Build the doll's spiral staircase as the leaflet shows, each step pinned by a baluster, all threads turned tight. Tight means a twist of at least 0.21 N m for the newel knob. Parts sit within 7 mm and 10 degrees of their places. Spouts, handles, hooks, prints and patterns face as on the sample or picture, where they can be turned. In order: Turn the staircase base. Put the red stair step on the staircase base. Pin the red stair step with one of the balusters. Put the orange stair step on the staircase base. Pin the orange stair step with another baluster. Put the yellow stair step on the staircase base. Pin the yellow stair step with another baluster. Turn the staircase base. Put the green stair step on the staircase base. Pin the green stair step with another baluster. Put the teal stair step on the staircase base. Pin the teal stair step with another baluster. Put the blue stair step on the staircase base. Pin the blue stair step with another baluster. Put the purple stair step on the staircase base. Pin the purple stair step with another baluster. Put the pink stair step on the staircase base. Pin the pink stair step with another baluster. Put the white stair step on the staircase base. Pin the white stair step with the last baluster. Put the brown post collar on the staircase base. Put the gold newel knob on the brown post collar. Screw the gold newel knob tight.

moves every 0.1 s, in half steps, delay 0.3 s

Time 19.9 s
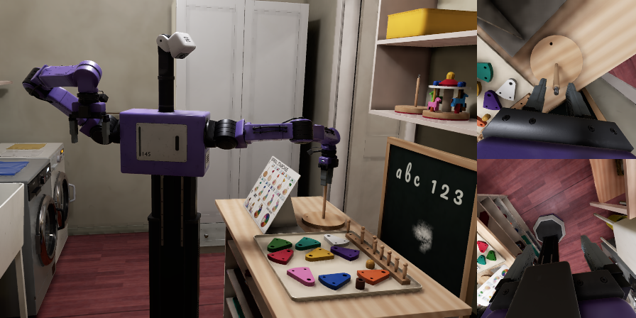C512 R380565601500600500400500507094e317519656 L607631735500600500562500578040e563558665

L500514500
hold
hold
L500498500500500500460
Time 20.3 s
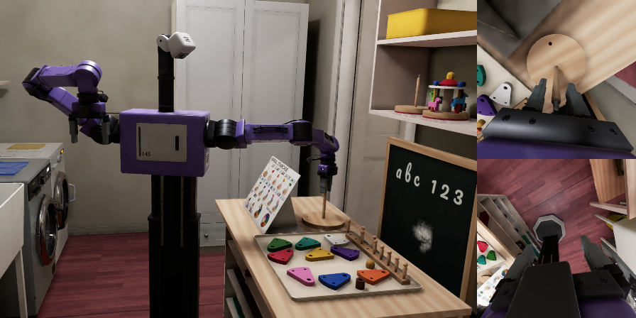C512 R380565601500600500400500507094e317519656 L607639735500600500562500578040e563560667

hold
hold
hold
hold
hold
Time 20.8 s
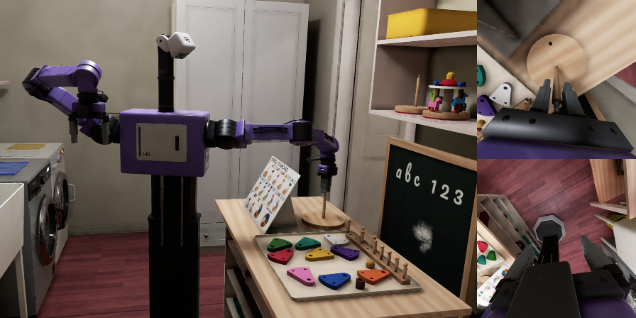C512 R380565601500600500400500507094e317519656 L607639735500600500562500578013e563560667

L500496500
L500492500
L500490500
L500488500500496500500
L498488501500480500500
L498492501500460500500
L498494501500434500500
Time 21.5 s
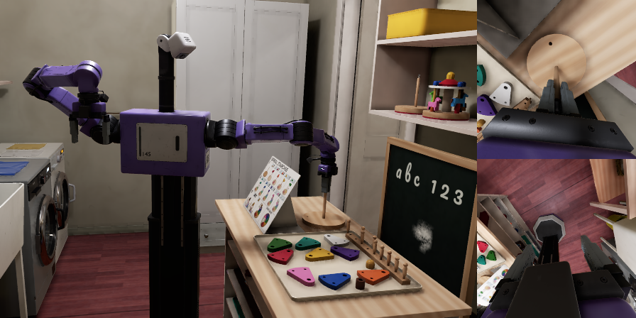C512 R380565601500600500400500507094e317519656 L607638735500600500562500578014e563560667

L498494501500416500500
L499494498500404500500
L499494498500400500500
L499496498500400500500
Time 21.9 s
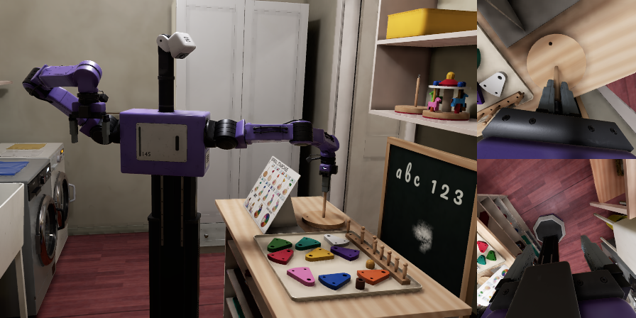C512 R380565601500600500400500507094e317519656 L607637735500600500539500592014e563560667

L498496501500400500500
L498496501500400500500
L498496501500400500500
L498496501500414500500
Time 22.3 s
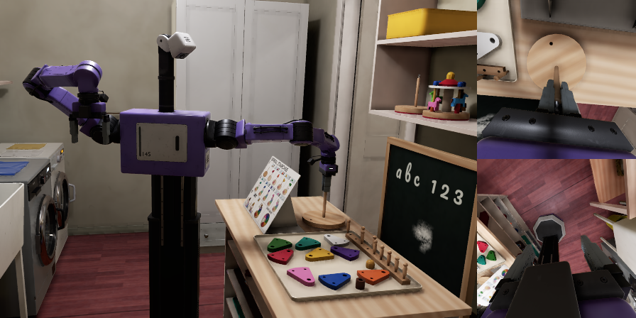C512 R380565601500600500400500507094e317519656 L607637735500600500480500598014e563560667

L497496499500432500500
L497500499500458500500
L499504498
L500506500
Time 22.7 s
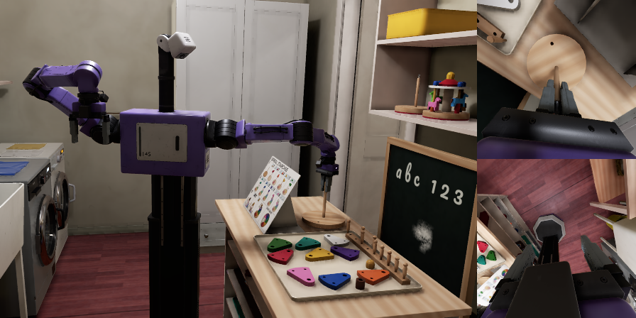C512 R380565601500600500400500507094e317519656 L607637735500600500431500572014e563560667

L500506500
hold
hold
hold
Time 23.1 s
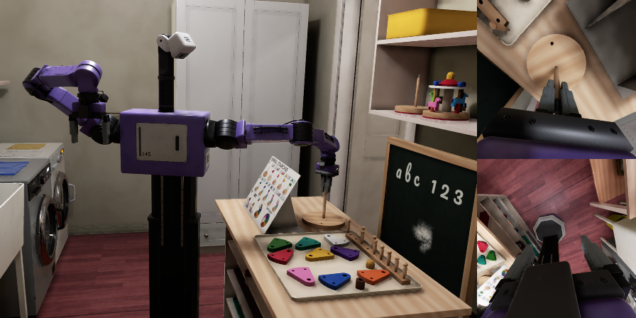C512 R380565601500600500400500507094e317519656 L607638735500600500422500562014e563560667

L498498501500500500500
hold
hold
hold
L500500500500498500526
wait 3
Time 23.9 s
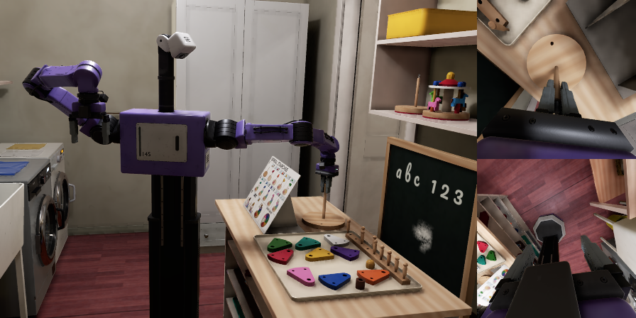C512 R380565601500600500400500507094e317519656 L607639735500600500422500562014e563560667

L500490500
L500470500
L498440501
L498412501
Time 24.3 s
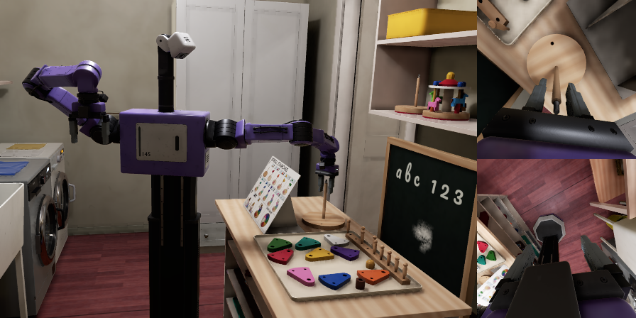C512 R380565601500600500400500507094e317519656 L607639735500600500421500562040e563561667

L494406483502502499500
L486416451502504499500
L476450412503508496500
L465484375505510496500
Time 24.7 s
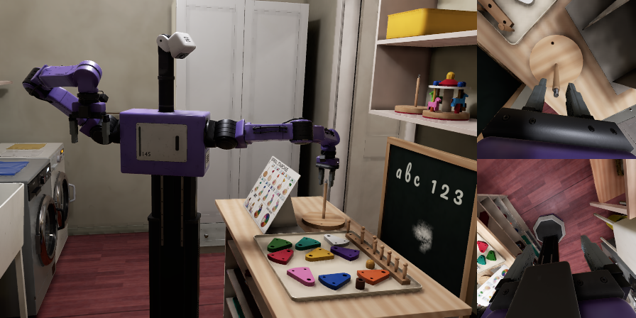C512 R380565601500600500400500507094e317519656 L607628735500600500421500562040e563559666

L457516352505510497500
L452532341505510497500
L447542341504510498500
L445544345504510498500
